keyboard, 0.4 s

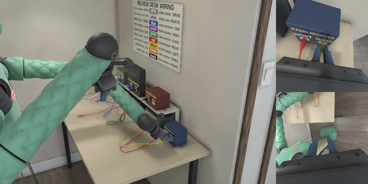R -130 344 810, -15 85 50, 51 50 -70, 30. L 162 837 1295, 63 71 32, 45 0 -89, 11. Base. Camera 890, -1 39 92, 100 1 0

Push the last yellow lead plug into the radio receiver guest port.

L> d3 w2 x6
